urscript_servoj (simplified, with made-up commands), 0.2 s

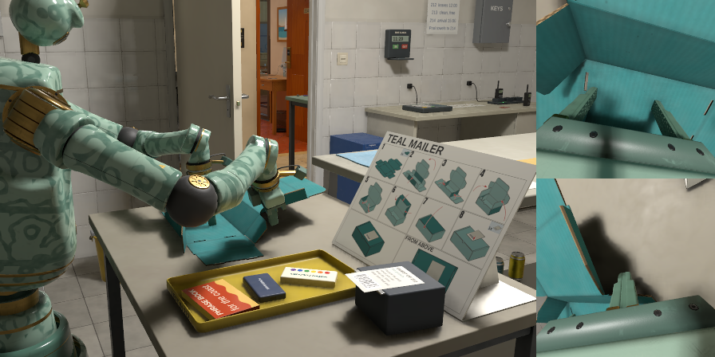R joints 67 39 -58 92 89 -83 75, 603 -167 47, 33 34 -88, -6 -92 -38, 0. L joints 71 15 -72 93 96 -121 108, 501 30 16, 11 -1 -99, -7 -100 0, 95. Torso joints 256. Base. Camera 13 -1315 478, 44 87 -25, 89 -45 0
right: servoj([1.1652, 0.6799, -1.0178, 1.6122, 1.5548, -1.4563, 1.3154])
right: rq_move(255)
left: servoj([1.2361, 0.2536, -1.2486, 1.6209, 1.6836, -2.1122, 1.8795])
left: rq_move(34)
set_torso([0.256])
set_base([0.000, 0.000, 0.0000])

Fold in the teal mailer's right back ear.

right: servoj([1.1582, 0.6944, -1.0190, 1.6416, 1.5525, -1.4576, 1.3324])
left: servoj([1.2263, 0.2503, -1.2546, 1.6112, 1.6699, -2.1068, 1.8725])
left: rq_move(33)
set_base([0.000, 0.000, -0.0003])
